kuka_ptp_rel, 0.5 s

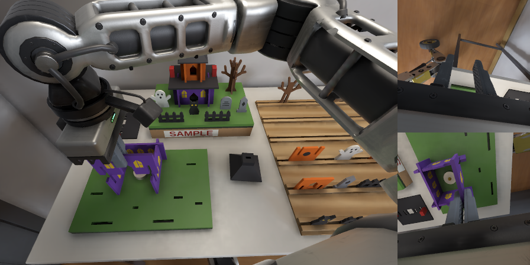R joints 93 4 -86 103 -86 93 24, 326 62 150, 0 0 -100, -97 26 0, 4. L joints 117 89 -106 118 95 -99 -76, 331 401 167, 0 0 -100, 97 -26 0, 34. Torso joints 348. Base. Head -17 50. Camera 114 -22 437, 61 -19 -77, -29 -96 0

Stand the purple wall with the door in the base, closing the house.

R: PTP_REL {A1 -2.27, A2 0.27, A3 -2.50, A4 0.62, A5 -2.79, A6 -2.12, A7 0.15}
R: GRIP(0.0)
